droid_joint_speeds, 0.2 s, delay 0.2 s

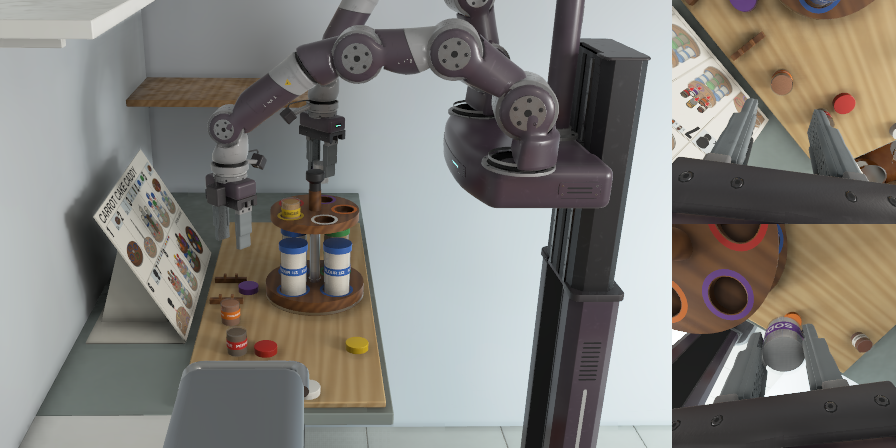R joints -10 14 38 98 -1 29 146, 410 -131 252, 1 0 -100, 69 -72 1, 37. L joints -8 54 28 45 0 53 53, 584 117 194, 0 0 -100, -71 71 0, 52. Torso joints 885. Base. Camera 436 1548 798, -3 -93 -37, -100 3 1

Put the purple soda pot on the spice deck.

[-0.24, 0.10, -0.01, -0.09, 0.00, -0.01, 0.24, 0.71, 0.01, 0.51, -0.13, -0.28, 0.02, -0.12, -0.06, 0.45, 0.000, 0.000, 0.000, 0.00]
